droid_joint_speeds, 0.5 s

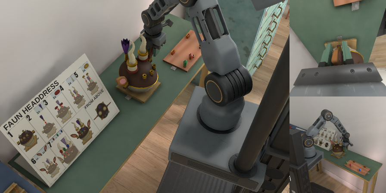R joints 36 37 108 -4 35 -111, 415 -266 130, -1 -4 -100, -98 21 0, 24. Torso joints 517. Base. Camera 32 754 1152, 24 -58 -78, -92 -38 0

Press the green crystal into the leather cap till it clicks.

[0.01, -0.18, 0.01, 0.01, 0.17, -0.02, 0.67, 0.001, 0.000, 0.000, 0.000]
